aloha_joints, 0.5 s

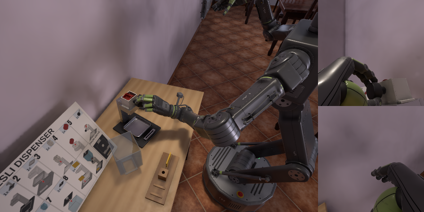R joints 55 47 -14 119 -127 88 -95, 528 -231 435, 43 65 -63, 86 -51 6, 96, tips 15 -12 123, 21 106 124, 4 106 125, -13 107 122, -28 104 102. L joints 35 71 -76 100 -53 -94 145, 492 514 212, 84 50 -19, 1 -37 -93, 26, tips 16 -24 124, 24 -65 126, 6 -65 125, -10 -43 56, -22 -42 51. Torso joints 460. Base. Camera 28 910 762, 48 -55 -69, -76 -65 -1
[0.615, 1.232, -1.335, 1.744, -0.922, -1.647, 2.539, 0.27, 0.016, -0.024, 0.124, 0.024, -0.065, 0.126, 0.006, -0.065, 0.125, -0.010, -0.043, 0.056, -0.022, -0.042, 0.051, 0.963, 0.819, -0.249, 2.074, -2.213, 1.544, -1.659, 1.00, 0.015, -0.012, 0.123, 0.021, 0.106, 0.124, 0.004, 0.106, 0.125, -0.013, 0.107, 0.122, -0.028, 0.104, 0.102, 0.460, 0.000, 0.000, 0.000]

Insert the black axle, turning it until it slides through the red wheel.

[0.607, 1.199, -1.397, 1.584, -1.179, -1.657, 2.397, 0.11, 0.020, -0.050, 0.115, 0.022, -0.049, 0.121, 0.006, -0.054, 0.120, -0.010, -0.043, 0.056, -0.022, -0.042, 0.051, 0.963, 0.819, -0.249, 2.074, -2.214, 1.544, -1.659, 1.00, 0.015, -0.012, 0.123, 0.021, 0.106, 0.124, 0.004, 0.106, 0.125, -0.013, 0.107, 0.122, -0.028, 0.104, 0.102, 0.460, 0.000, 0.000, 0.000]
